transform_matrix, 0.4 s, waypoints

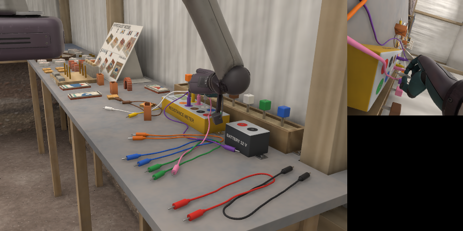R 588 49 93, 66 63 -41, -66 74 9, 0, tips 19 35 106, 19 56 108, 6 46 62, -10 43 55, -22 42 50. Base. Camera 28 -824 352, 43 85 -31, 89 -45 1
matrix: -0.362 -0.662 0.656 0.588 -0.215 0.744 0.633 0.049 -0.907 0.088 -0.411 0.093; gripper: 0.000; thumb: 0.019 0.035 0.106; index: 0.019 0.056 0.108; middle: 0.006 0.046 0.062; ring: -0.010 0.043 0.055; little: -0.022 0.042 0.050
base: 0.000 0.000 0.000

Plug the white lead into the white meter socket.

matrix: -0.332 -0.664 0.670 0.587 -0.223 0.746 0.628 0.050 -0.916 0.059 -0.396 0.090; gripper: 0.001; thumb: 0.019 0.045 0.101; index: 0.021 0.046 0.102; middle: 0.006 0.045 0.062; ring: -0.010 0.043 0.056
